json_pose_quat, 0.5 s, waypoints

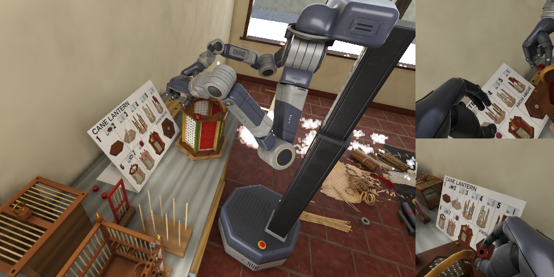R 497 173 256, -35 49 -80, 82 58 0, 6, tips 15 32 125, 15 61 126, 7 44 66, -10 41 59, -21 40 53. L 402 369 336, 37 -8 -93, -91 19 -38, 30, tips 15 -24 125, 24 -69 125, 7 -69 125, -10 -40 66, -21 -39 60. Base. Camera -5 889 735, 36 -67 -65, -84 -53 9
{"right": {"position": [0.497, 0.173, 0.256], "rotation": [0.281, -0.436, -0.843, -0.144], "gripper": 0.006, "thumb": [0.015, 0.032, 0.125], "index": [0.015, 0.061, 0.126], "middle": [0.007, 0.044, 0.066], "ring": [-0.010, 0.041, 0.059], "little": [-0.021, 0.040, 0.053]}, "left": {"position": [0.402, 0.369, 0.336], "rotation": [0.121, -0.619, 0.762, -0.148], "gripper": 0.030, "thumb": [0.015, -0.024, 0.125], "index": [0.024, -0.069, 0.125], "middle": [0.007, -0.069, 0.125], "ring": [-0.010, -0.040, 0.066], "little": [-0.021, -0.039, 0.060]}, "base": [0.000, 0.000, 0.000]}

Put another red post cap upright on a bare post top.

{"right": {"position": [0.536, 0.085, 0.273], "rotation": [0.155, -0.393, -0.904, -0.065], "gripper": 0.000, "thumb": [0.015, 0.041, 0.122], "index": [0.016, 0.053, 0.124], "middle": [0.006, 0.044, 0.066], "ring": [-0.010, 0.042, 0.058]}, "left": {"rotation": [0.121, -0.619, 0.762, -0.147], "thumb": [0.015, -0.024, 0.124], "index": [0.024, -0.070, 0.125], "ring": [-0.010, -0.040, 0.065]}}
